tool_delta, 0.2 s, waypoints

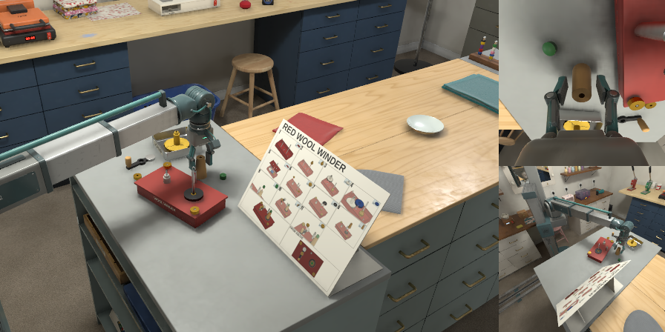R -124 936 1396, 0 100 0, -80 0 -60, 50. Base. Camera 986, 2 56 83, 100 -4 0

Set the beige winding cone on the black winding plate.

R500500506500500500500 B500500500
